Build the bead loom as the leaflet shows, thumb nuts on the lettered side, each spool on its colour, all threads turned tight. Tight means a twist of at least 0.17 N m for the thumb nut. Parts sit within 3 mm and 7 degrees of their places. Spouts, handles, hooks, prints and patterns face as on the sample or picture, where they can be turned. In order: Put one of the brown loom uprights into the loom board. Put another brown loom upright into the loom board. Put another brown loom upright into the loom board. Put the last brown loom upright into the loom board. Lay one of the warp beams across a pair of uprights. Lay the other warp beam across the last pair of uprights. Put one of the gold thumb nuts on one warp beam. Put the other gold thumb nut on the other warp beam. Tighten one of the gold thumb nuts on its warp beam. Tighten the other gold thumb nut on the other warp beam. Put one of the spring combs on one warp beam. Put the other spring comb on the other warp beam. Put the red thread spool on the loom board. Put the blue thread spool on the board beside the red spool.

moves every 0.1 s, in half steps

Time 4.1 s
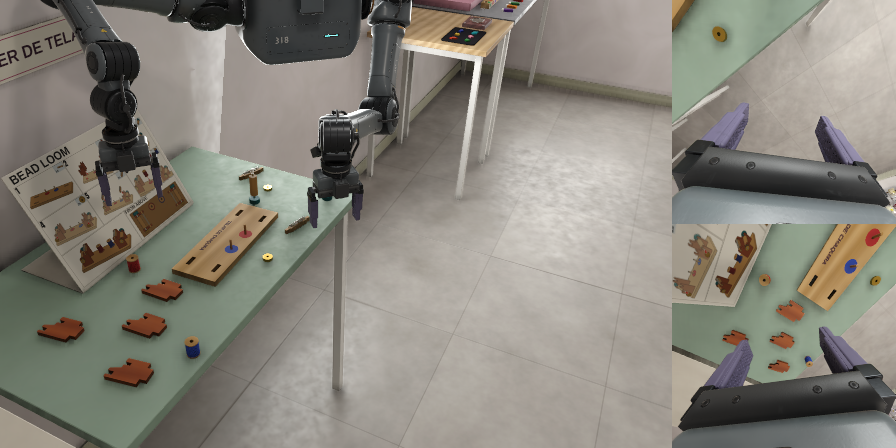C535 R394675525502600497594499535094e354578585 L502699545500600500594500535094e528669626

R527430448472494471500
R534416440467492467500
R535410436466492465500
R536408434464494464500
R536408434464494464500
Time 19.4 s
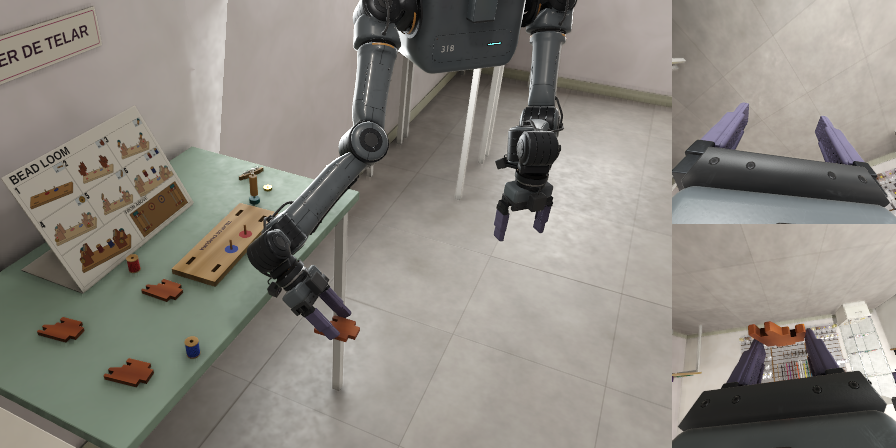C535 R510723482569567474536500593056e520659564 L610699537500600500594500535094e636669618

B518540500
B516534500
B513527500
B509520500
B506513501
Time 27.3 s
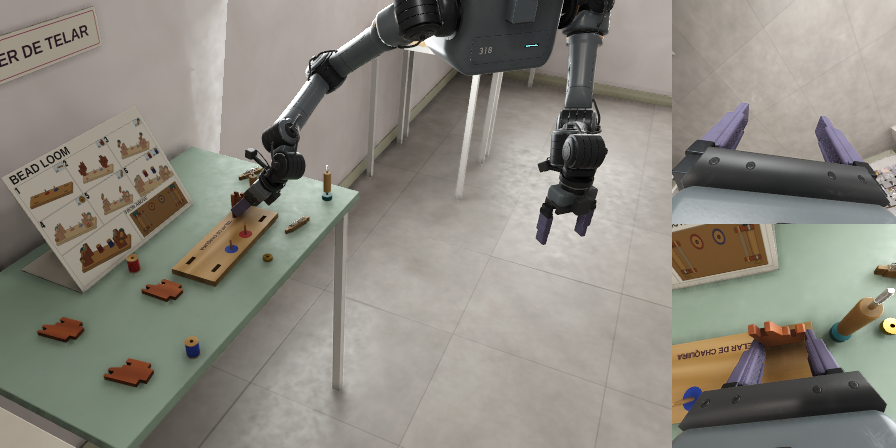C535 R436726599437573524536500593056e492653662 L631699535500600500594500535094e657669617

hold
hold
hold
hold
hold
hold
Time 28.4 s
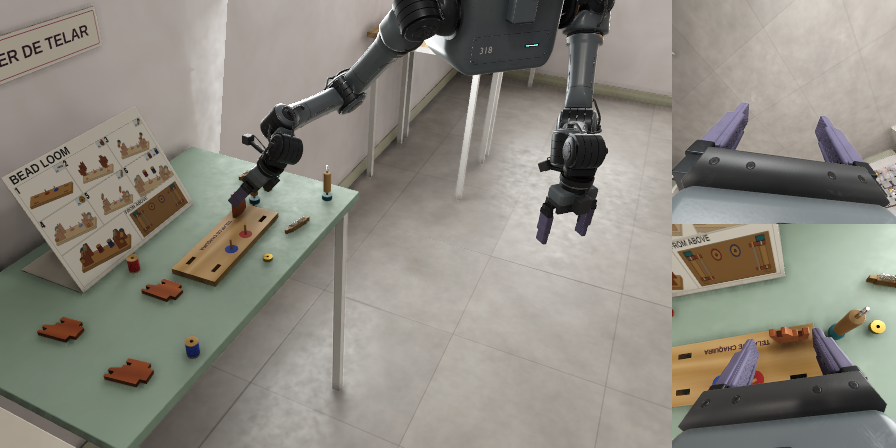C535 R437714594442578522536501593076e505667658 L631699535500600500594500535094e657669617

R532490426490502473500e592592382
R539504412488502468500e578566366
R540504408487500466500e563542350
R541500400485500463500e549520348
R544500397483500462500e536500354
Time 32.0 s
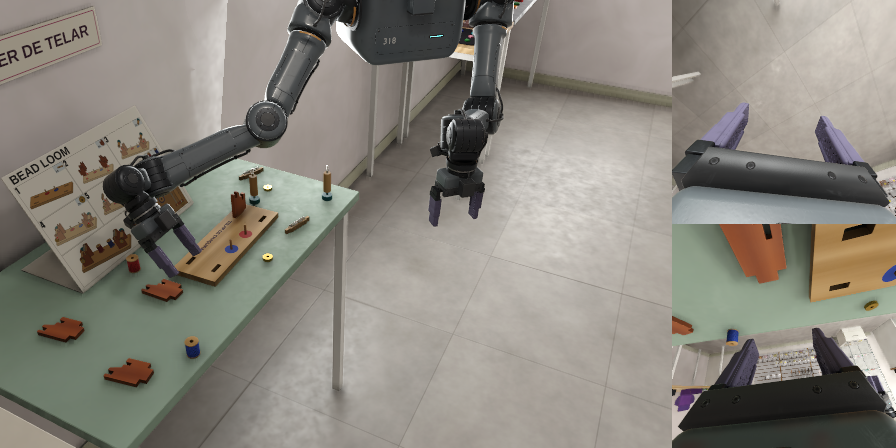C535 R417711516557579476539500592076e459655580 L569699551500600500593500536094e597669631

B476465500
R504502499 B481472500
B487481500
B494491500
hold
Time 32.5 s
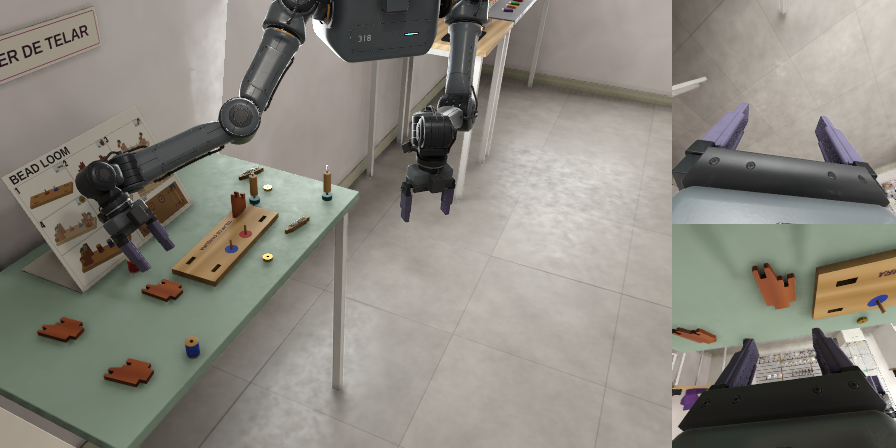C535 R403711519557579476539500592076e443655584 L555699554500600500593500536094e581669635

hold
hold
hold
hold
hold
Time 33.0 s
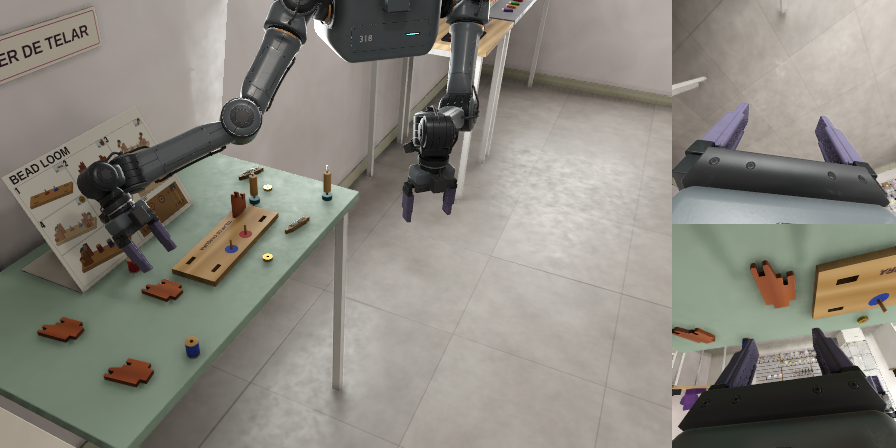C535 R404711519557579476539500592076e443655584 L556699554500600500593500536094e582669635

R500512500
R499524502
R499536502
R499544502
R499540502
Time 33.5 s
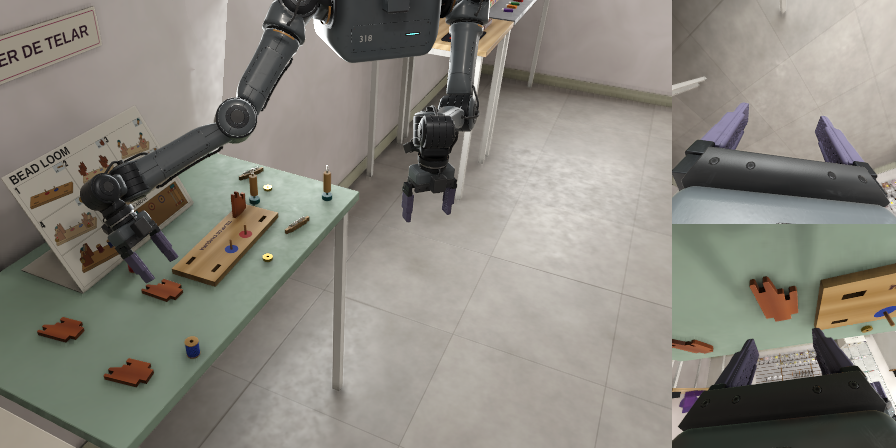C535 R404720519557579476538500592076e440656587 L556699554500600500593500536094e582669635

R497528501
R498514499
R500504500
hold
hold
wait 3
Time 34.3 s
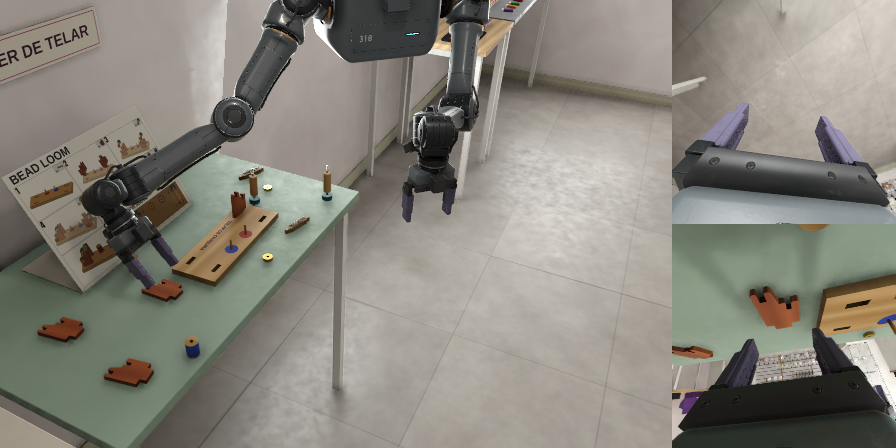C535 R404723519557579476539500592076e437656588 L556699554500600500593500536094e582669635

R500512500
R500524500
R500534500502500501500
R500540500
R500536500
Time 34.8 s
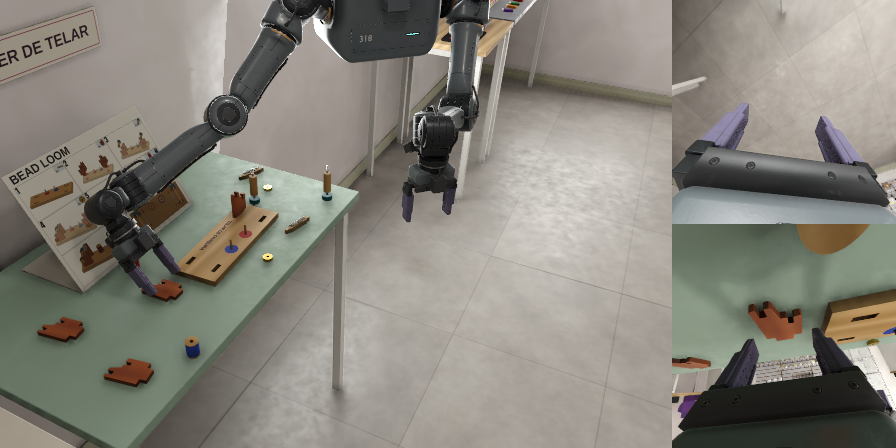C535 R404730519557579477538499592076e432655590 L556699554500600500593500536094e582669635

R497526501
R498512499
hold
hold
R500500500500500500460
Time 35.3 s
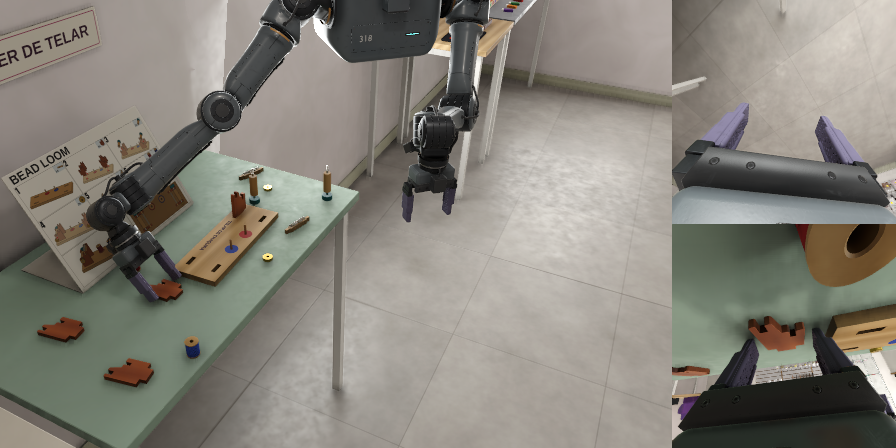C535 R404733520557579477538499592076e429653591 L556699554500600500593500536094e582669635

R500500500500500500460
R500500500500500500460
hold
R500500500500500500460
R500500500500500500460
R500500500500500500490
R500500500500500500490
R500500500500500500490
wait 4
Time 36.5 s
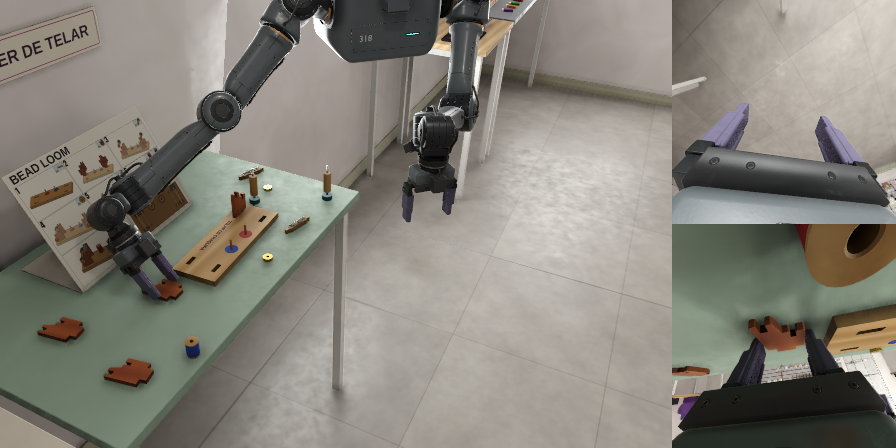C535 R404733520557579477538499592056e429653591 L556699554500600500593500536094e582669635

R500480500
R496458501501500503500
R480440508505500510500
R462426519511502518500
R440426528518502527500
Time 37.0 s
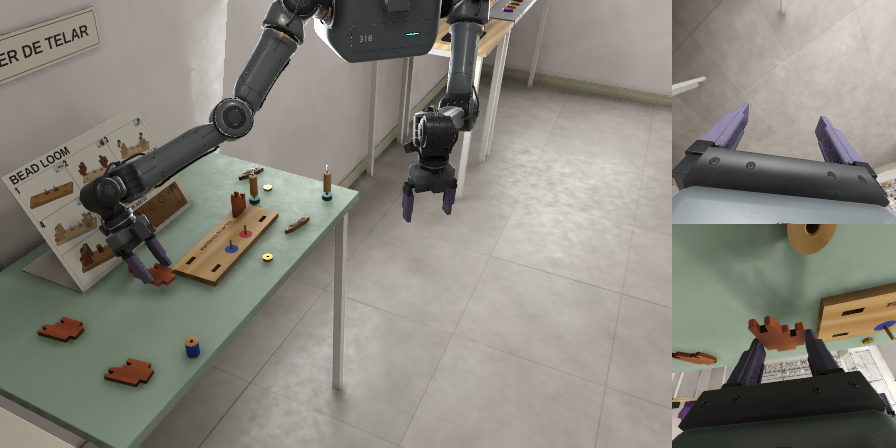C535 R399721521550584479540499592056e438657589 L556699554500600500593500536094e582669635

R426432531522504533500
R416432534523504538500
R417432537523504538500
R417432537523504538500
R418432535523504538500
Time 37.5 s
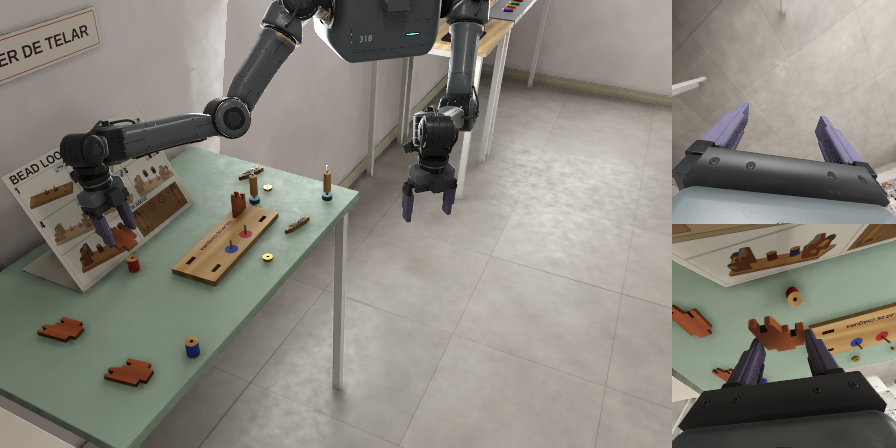C535 R377702531517599498544494590056e433656591 L556699554500600500593500536094e582669635

R420432536523506538500
R427438534520506534500
R442450526516502527500
R460466518512502519500
R480482508
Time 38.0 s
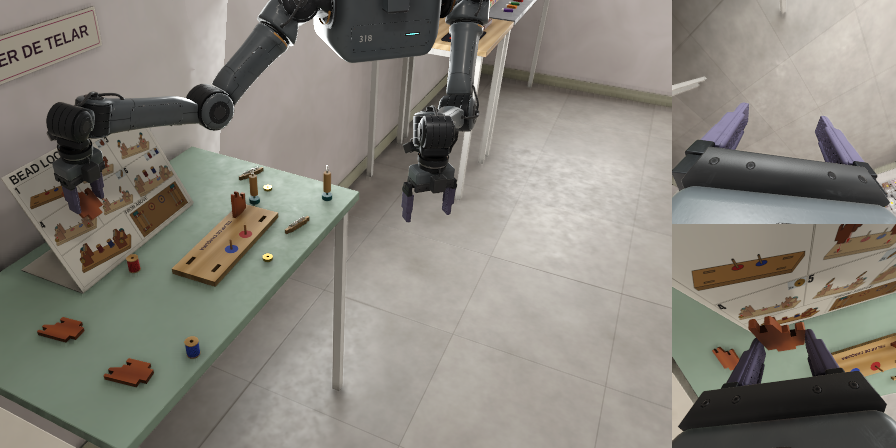C535 R360686539488598515549493587056e422651595 L556699554500600500593500536094e582669635

R495496502501500503500
R500500500
hold
hold
B500505500
B499513500
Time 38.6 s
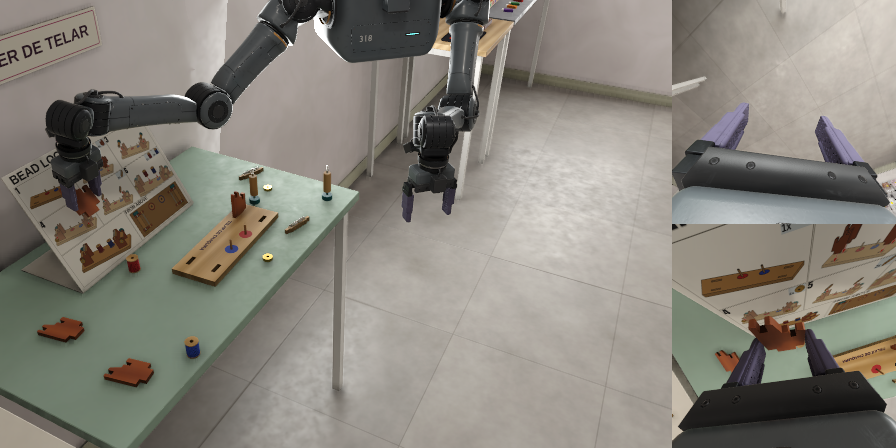C535 R359685539487598515550493587056e423651596 L556699554500600500593500536094e582669635

B498521500
B498530500
B497538500
B497544500
B496550500
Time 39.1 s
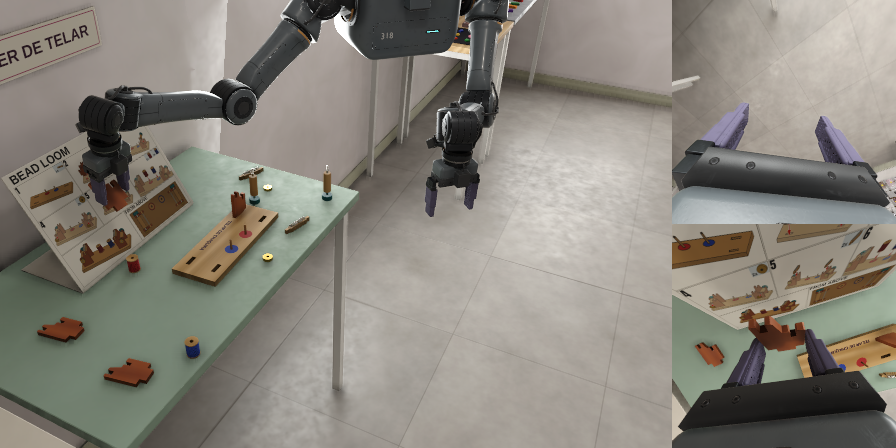C535 R376686547487598515550493587056e439651603 L573699561500600500593500536094e598669643

B496556500
B495561500
B495564501
B495567501
B495569500
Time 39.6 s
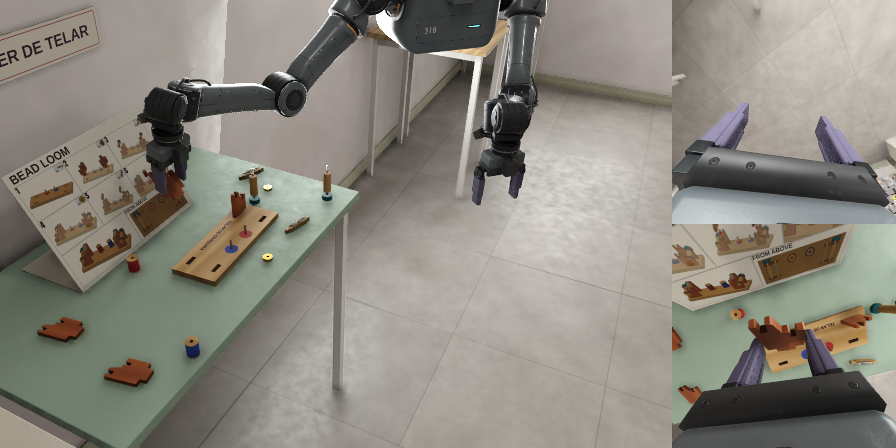C535 R407686561487598515549493587056e470651617 L604699576500600500593500536094e630669657

B495568500
B495567500
B495565500
B495562500
B495557500
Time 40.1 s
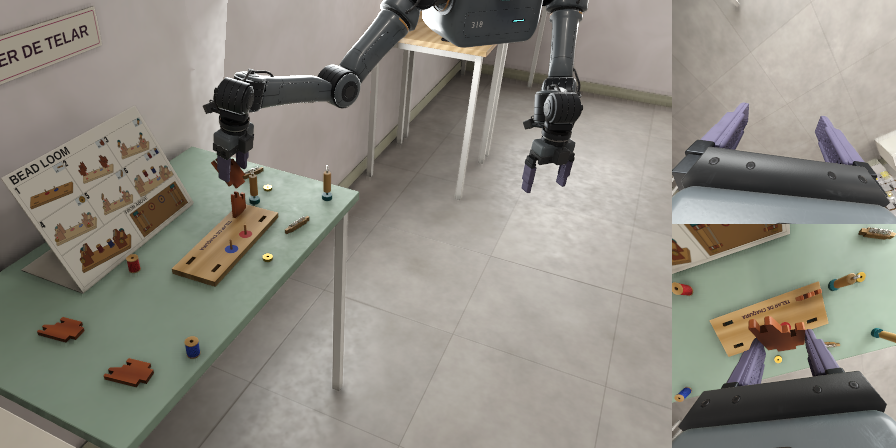C535 R441686577487598515549493587056e503651633 L638699592500600500593500536094e663669673

B496552500
B497547500
B497540500
B497532500
B498524500
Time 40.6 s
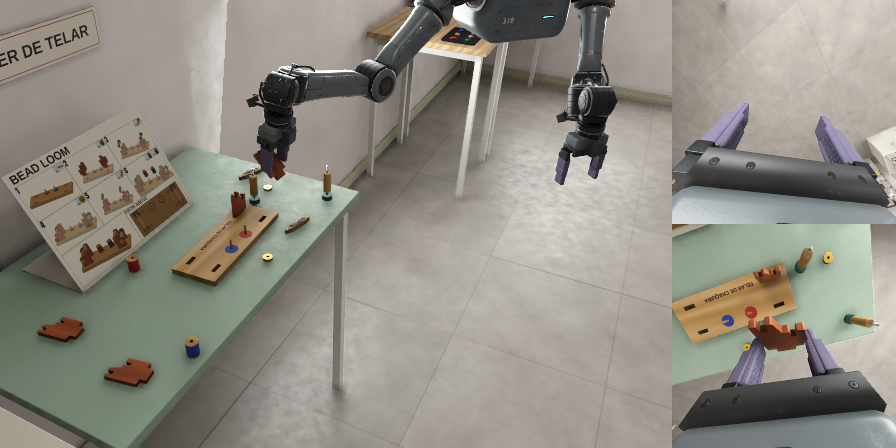C535 R463686587487598515549493587056e525651644 L660699602500600500593500536094e685669683

B499515500
B500506501
hold
hold
hold
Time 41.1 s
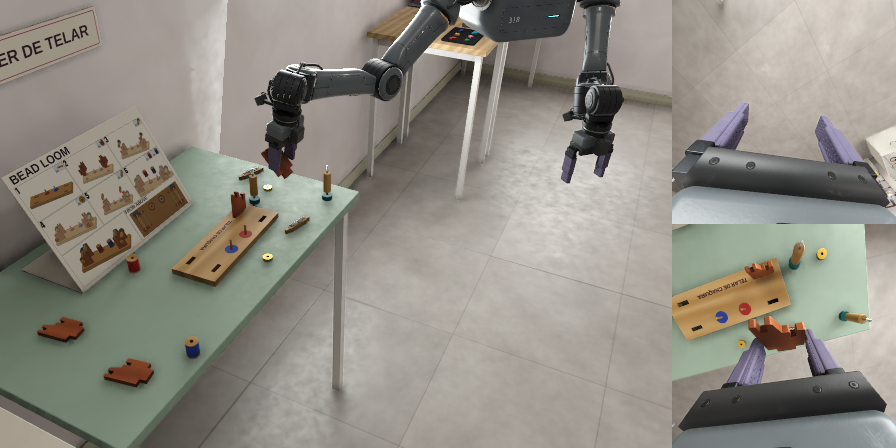C535 R466686588487598515549493587056e529651645 L663699603500600500593500536094e689669685

hold
hold
R490510503505498510500
R478524507509494522500
R471534511512492534500
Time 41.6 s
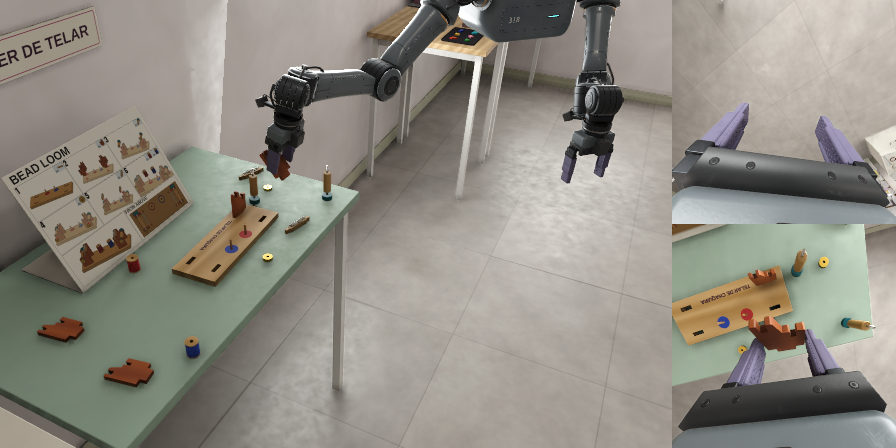C535 R464688589479596519548494587056e528652648 L663699604500600500593500536094e689669685

R464540513515490543500
R460542512516488546500
R460542512516488546500
R463548510516490546500
R467558510515490541500
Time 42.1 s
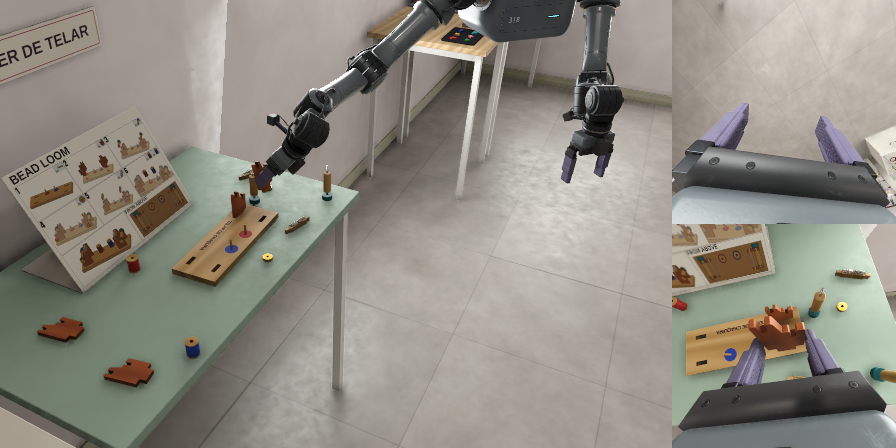C535 R455699592443577527541499591056e519651659 L663699604500600500593500536094e689669685

R477570507511492529500
R485576506507494517500
R493568502503496510500
R498550499
R501526498
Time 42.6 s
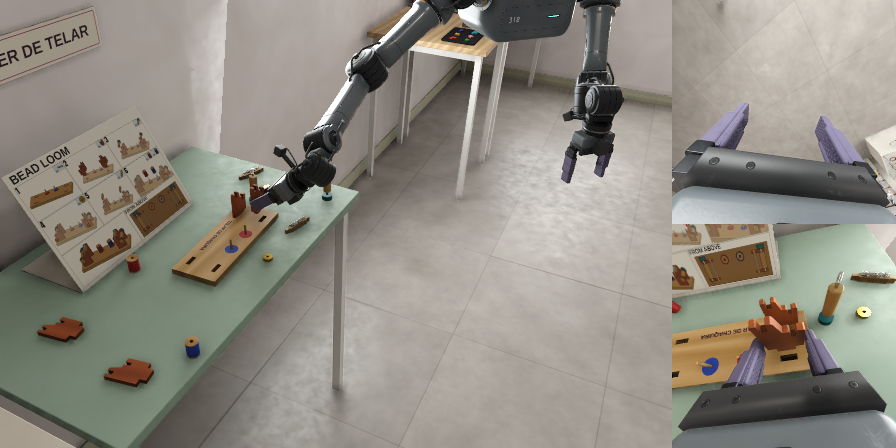C535 R450718594426561529536500593056e520649654 L664699604500600500593500536094e689669685

R503508499
hold
hold
R500500500
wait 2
R505504498
R510510497
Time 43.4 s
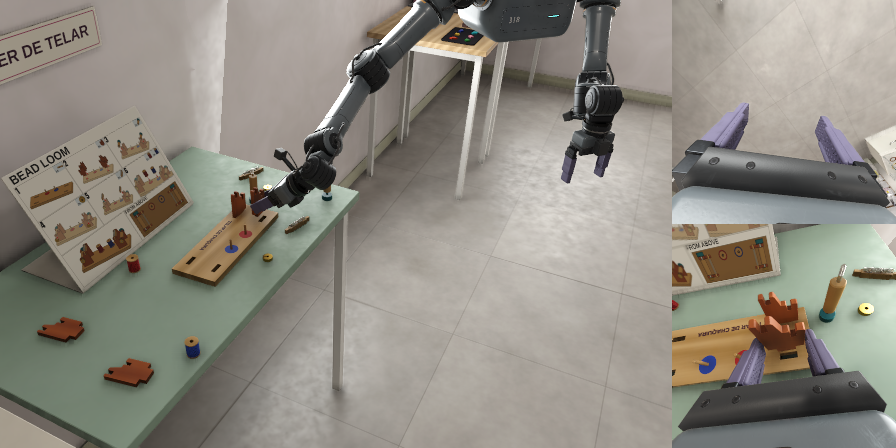C535 R450720593426561529536500593056e521649654 L663699604500600500593500536094e689669685

R512512496
R510510495498502499500
R506508496
R501508498
R500506500
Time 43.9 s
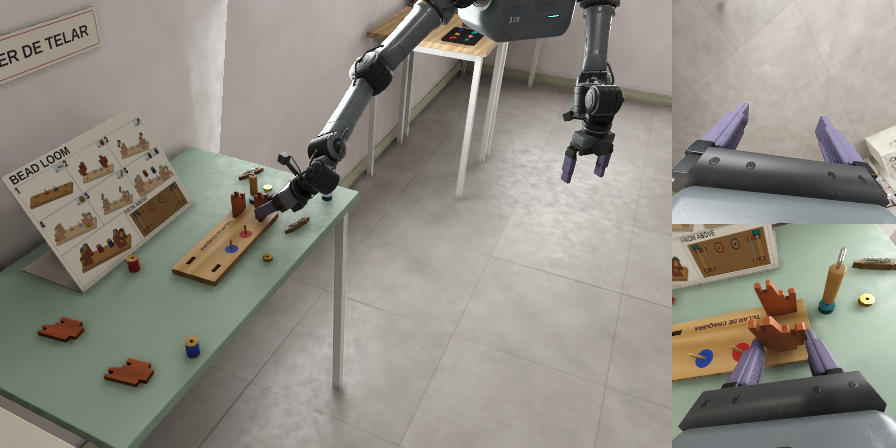C535 R452723592427562529537500593056e523650652 L663699604500600500593500536094e689669685

R500504500
R500504500
R502506501
R501510503501498498500
R501512503
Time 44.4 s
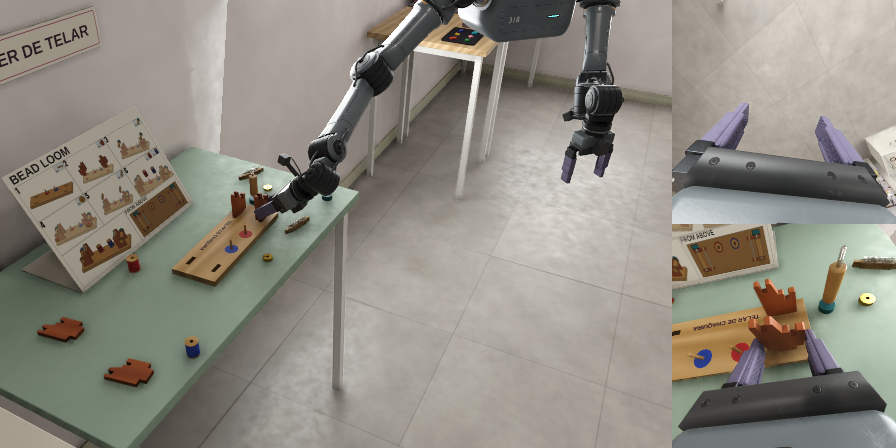C535 R452723592427562529537500593056e523650652 L663699603500600500593500536094e689669685

R503514503
R503512503
hold
hold
R505514504
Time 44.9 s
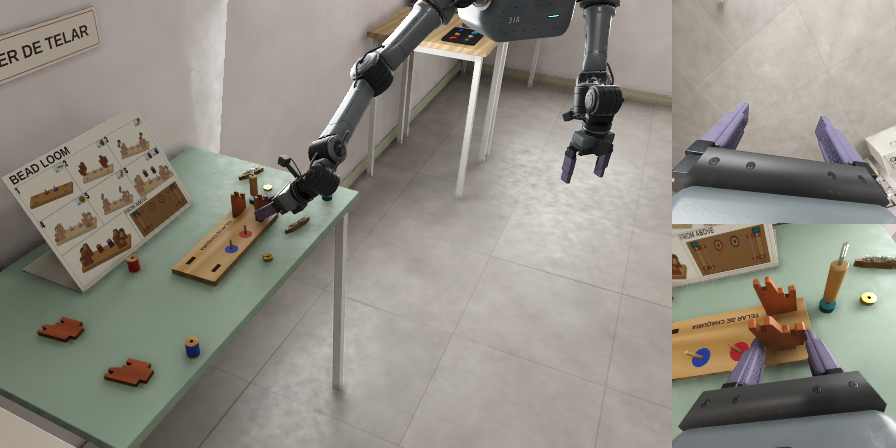C535 R452724592427561529537500593056e523650651 L663699603500600500593500536094e689669685

R507518505499500496500
R507522505
R509524505
R509526505
R511528506500498494500
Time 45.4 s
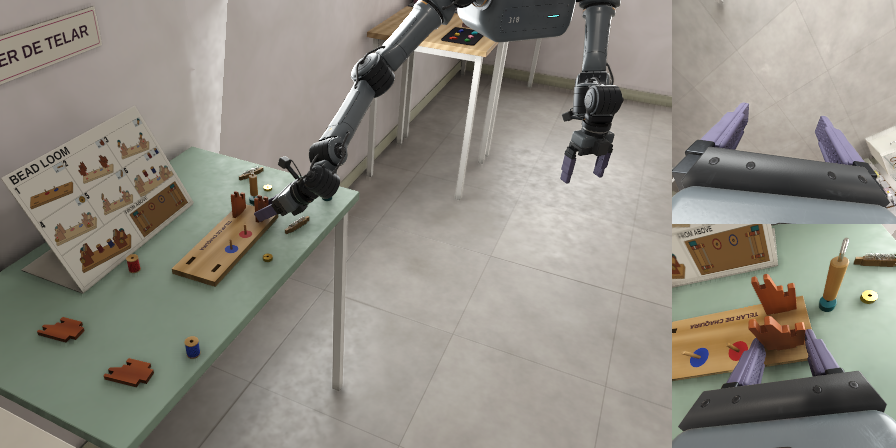C535 R452725592426561529537500593056e524651650 L663699603500600500593500536094e689669685

R510530508
R510530508
R512530508
R514532509501498492500
R514534509
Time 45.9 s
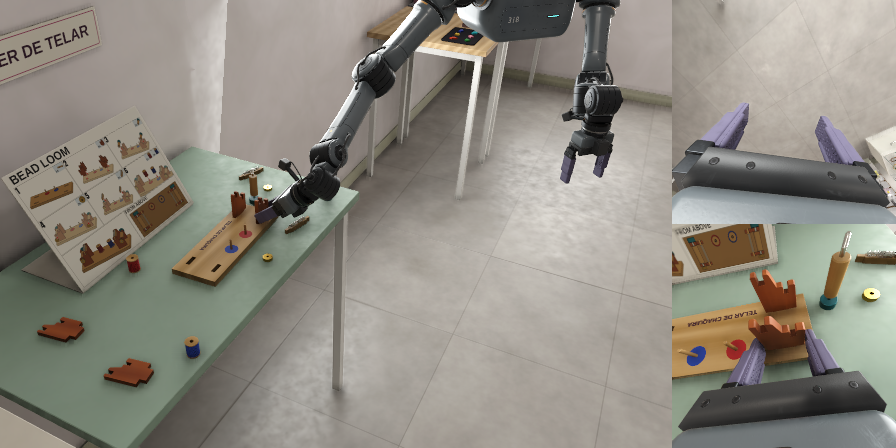C535 R452726592426561529537500593056e525651650 L663699603500600500593501536094e689669685

hold
hold
hold
R510522508500500494500
R507514505499500496500
R503508503499500497500
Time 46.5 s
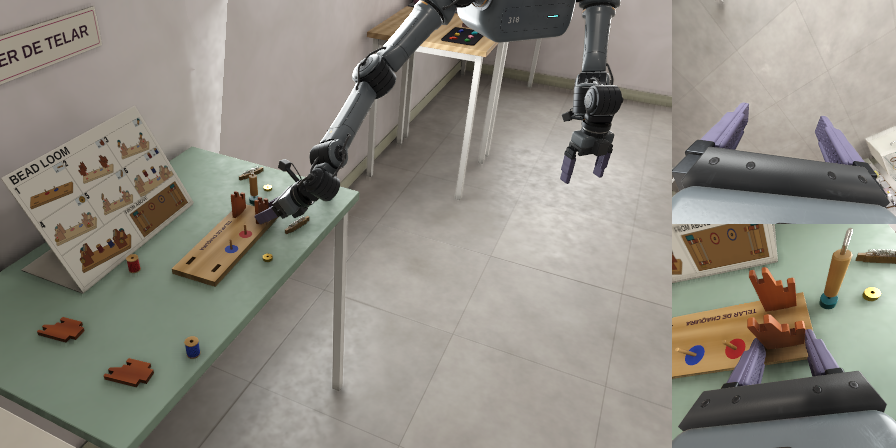C535 R452727592426561529536500593056e525651650 L663699603500600500593500536094e689669685

R500502500500500500512
R500500500
hold
hold
hold
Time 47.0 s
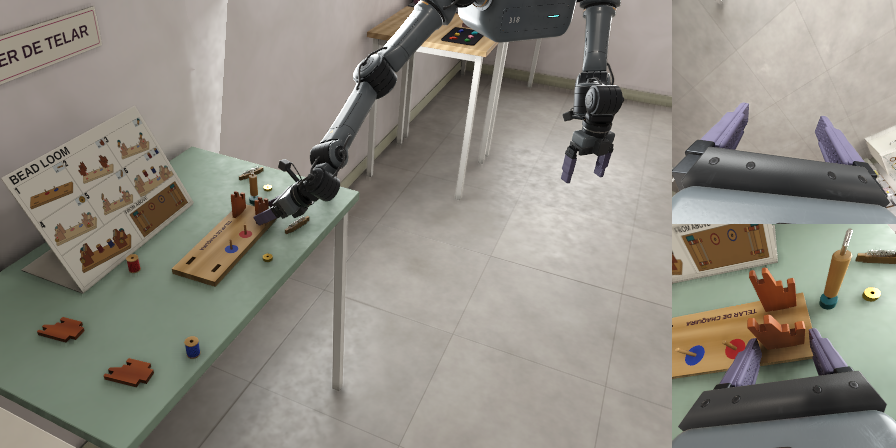C535 R452727592426561529536500593068e525651649 L663699604500600500593500536094e689669685

hold
hold
R500500500
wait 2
R500482500
R501462498500500500508
R504444495498502495500
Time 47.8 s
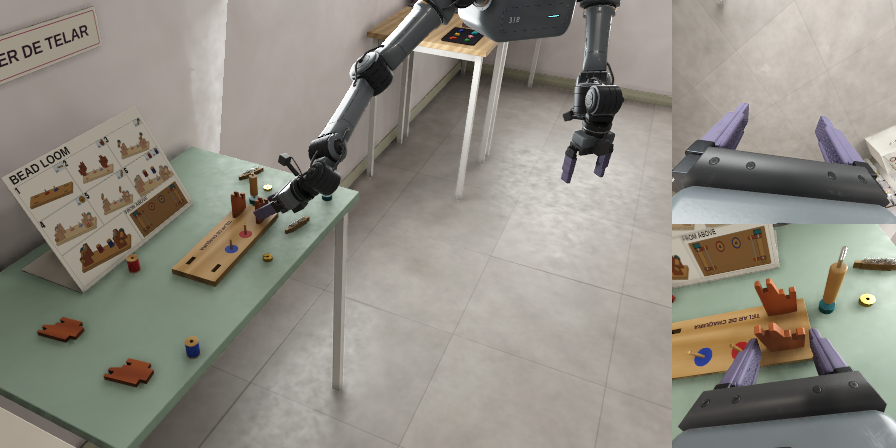C535 R453721592427562529536500593068e523650652 L663699604500600500593500536094e689669685

R510434489495504490500
R523444476488508479500
R537464462480510466500
R545472454478512461500
R547474455478512461500
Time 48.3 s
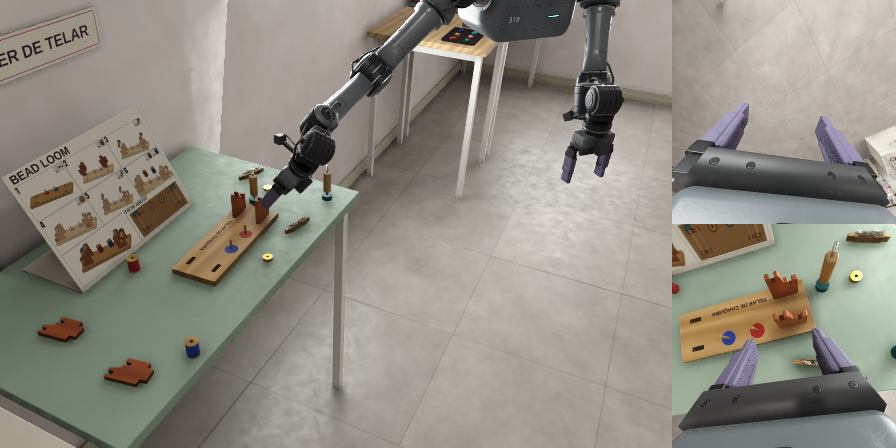C535 R462709583449583523545503589076e523651652 L663699604500600500593500536094e689669685

R549474456478510459500
R549476458478508459500
R553478457478506459500
R555478458478506459500
R556480460478504459500
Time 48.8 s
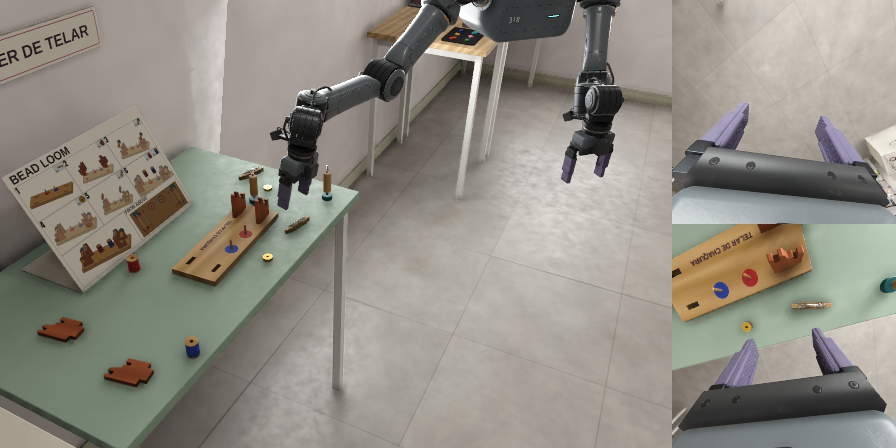C535 R476702571487599505552502586076e530650643 L663699604500600500593500536094e689669685

R557482463478502461500e532500469
R559482465478500461500
R561482466476498458500
R561480466476498458500
R560482468478498461500
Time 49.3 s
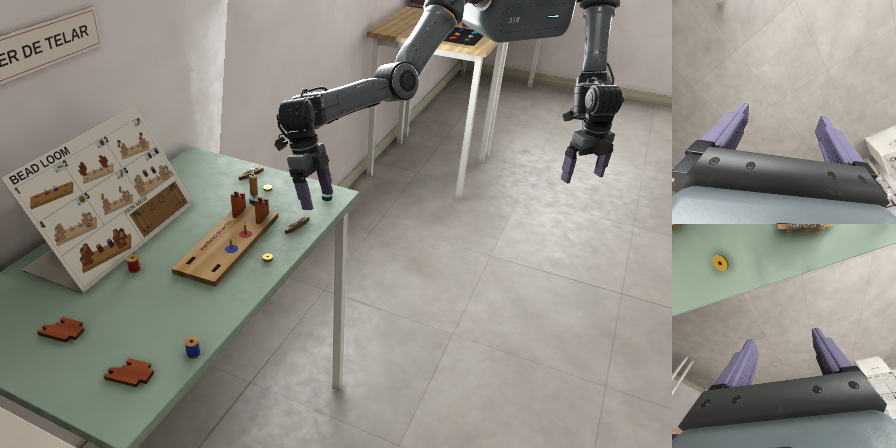C535 R491697563523596485552501586076e539648634 L663699604500600500593500536094e689669685

R562484469478498461500
R557482471478498461500
R546484476481496468500
R534488482487496476500
R518494491494498487500
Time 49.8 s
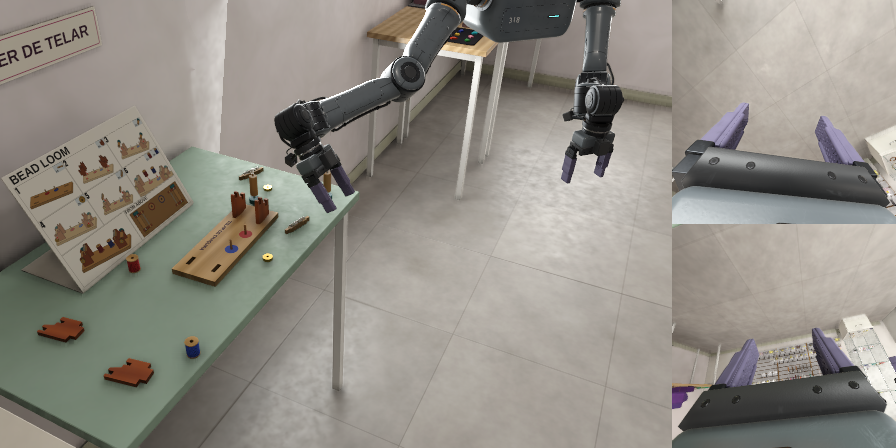C535 R506693555554579470549500587076e542644629 L663699604500600500593500536094e689669685

hold
hold
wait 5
B500498500
B500494501
R498500499 B499487503
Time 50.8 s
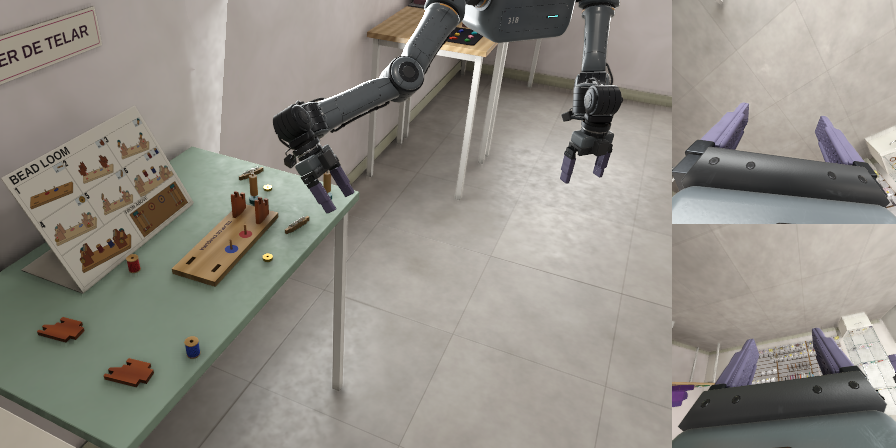C535 R504693554554579470549500587076e541644628 L662699603500600500593500536094e688669685

B499480505
B499474506
B499468507
B499461509
B498456510
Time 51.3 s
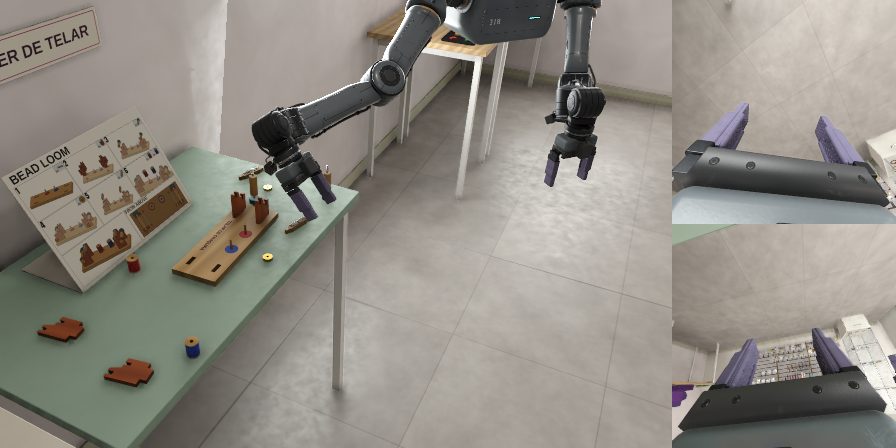C535 R494693547555579472547500588076e529644621 L651699599500600500592500538094e674669681

B498451511
B498447512
B498442513
B498438514
B498435515
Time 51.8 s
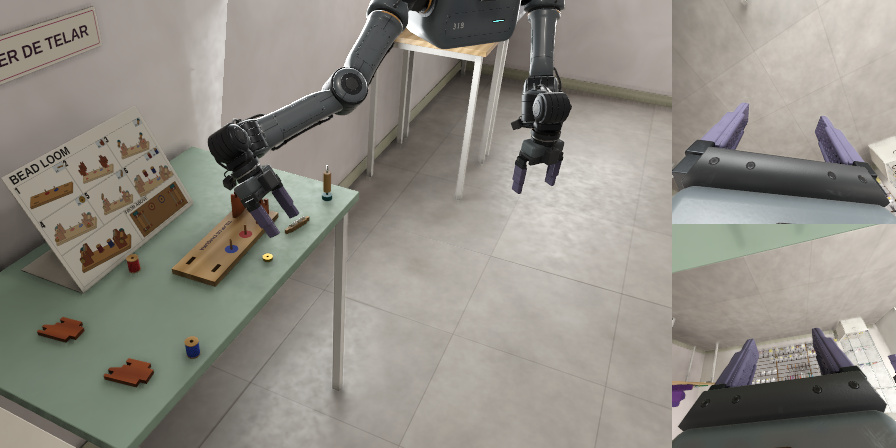C535 R472693528556579474542500591076e505644606 L625699589500600500590500543094e647669673

B498433516
B497432516
B497430516
B498429516
B498429516
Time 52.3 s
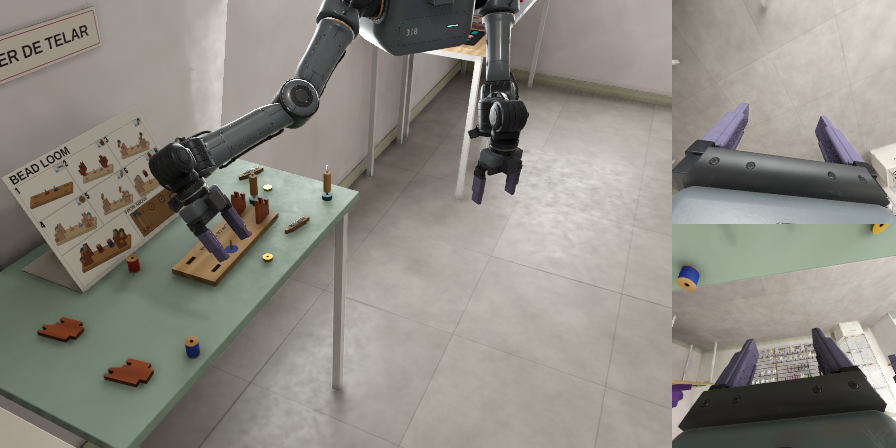C535 R448693505558579478536500593076e476644585 L597699575500600500587500549094e614669661

B498430516
B497431516
B497433515
B498435515
B498438514
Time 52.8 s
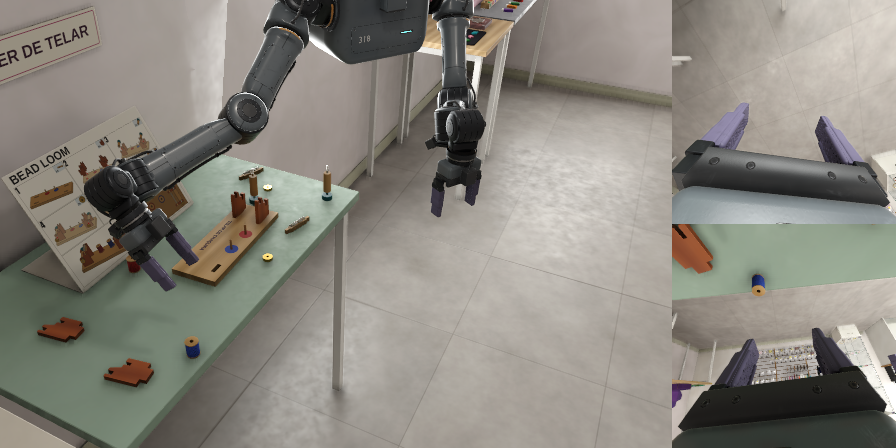C535 R426693481559579482530500595076e449644563 L570699561500600500584500554094e582669647

B498442513
B498446512
B498450512
B498456511
B499461509
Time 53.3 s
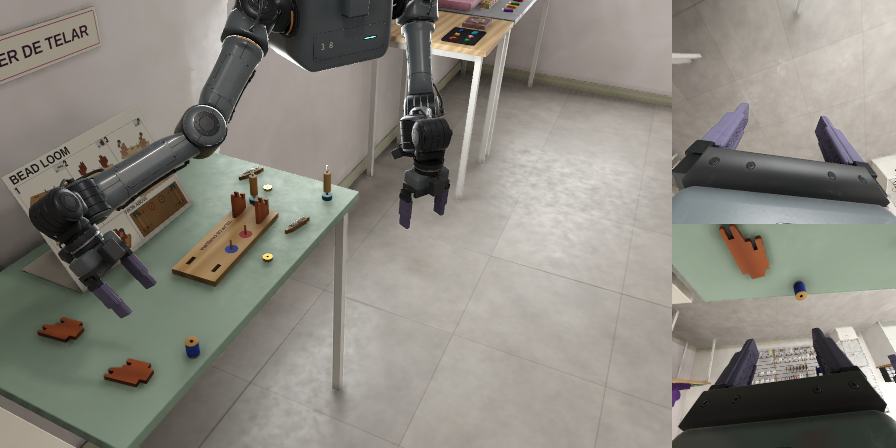C535 R410693463559579484526500597076e429644545 L551699549500600500582500558094e558669635

B499467507
B499473506
B499480505
R501502503 B499487503
B499493501
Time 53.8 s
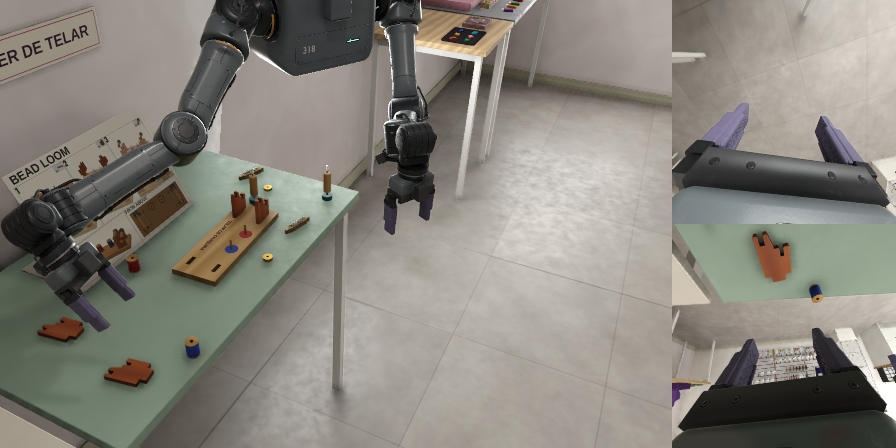C535 R404693455560579485524500597076e420644536 L543699543500600500581500559094e547669629

hold
hold
hold
hold
hold
R500504500 L500504500
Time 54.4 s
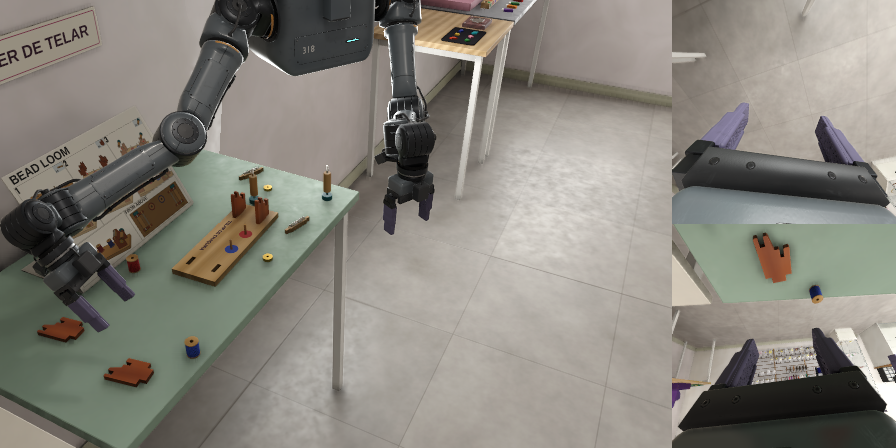C535 R404693455560579485524500597076e420644536 L543699543500600500581500559094e547669629

R500518500e500516500 L500516500e500516500
R500534500e500534500 L500534500e500534500
R502546501e498544499 L499546502e499544502
R500550500e495544502 L500552500e497544501
R498546499e497542501 L500546500e499542502
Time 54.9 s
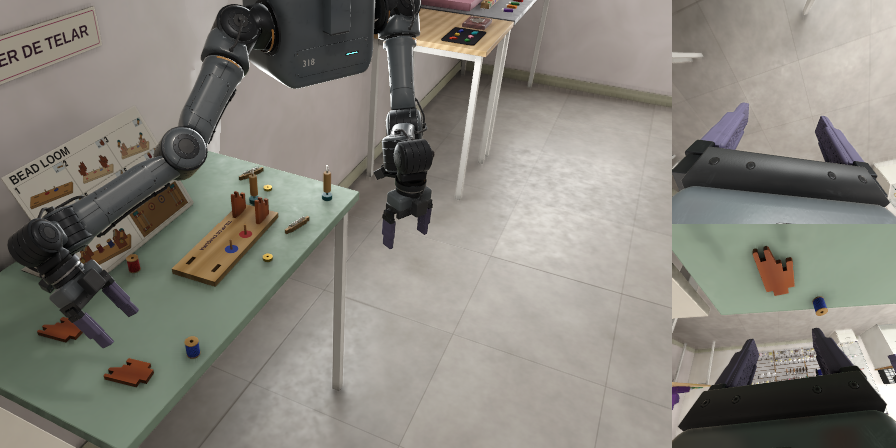C535 R404704455560579485524500597076e419652536 L543711543500600500581500559094e546678629

R498540499e500540500 L500540500e500540500
R500536500e503540499 L500536500e500540500
R502528501e505538498 L500528500e503538497
R500514500e505524498 L500514500e503524497
hold
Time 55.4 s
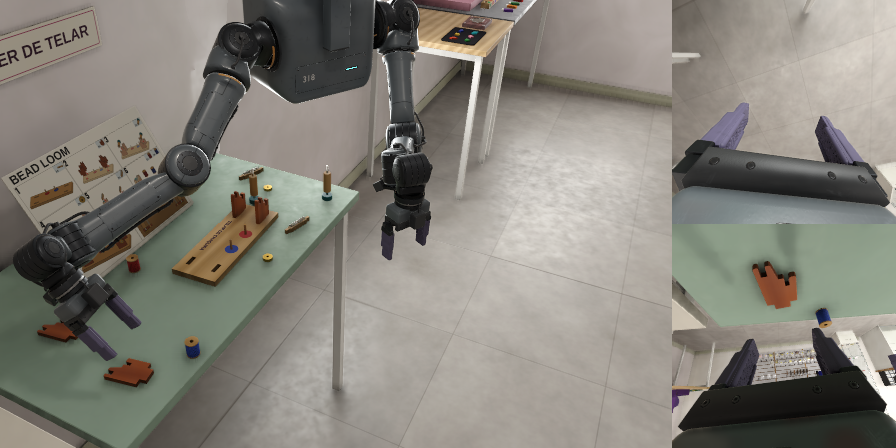C535 R404711455560579485524500597076e420662536 L543718544500600500581500559094e547688629

hold
hold
hold
R501514503
R501526503
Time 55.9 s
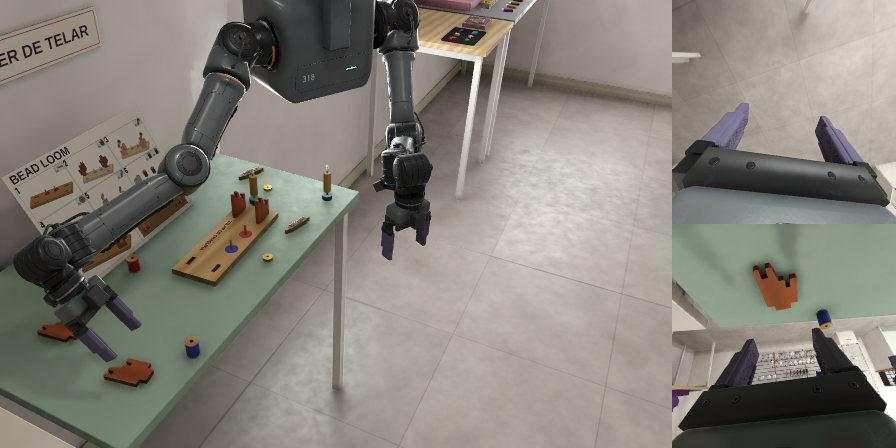C535 R404713456560579485524500597076e419663536 L543718543500600500581500559094e547688629

R501538504
R499544504
R499540504
R499530502
R500516500
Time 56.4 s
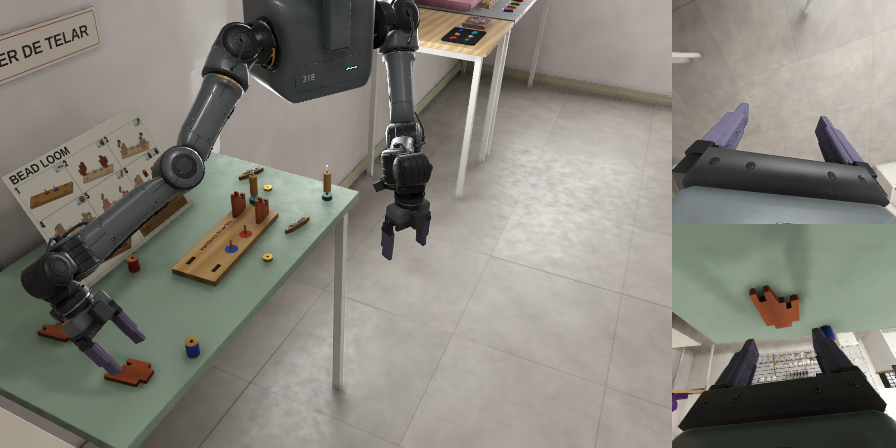C535 R404723456560579485524500597076e415665538 L543718543500600500581500559094e547688629

R500506500
R500502500500502500500
hold
hold
hold
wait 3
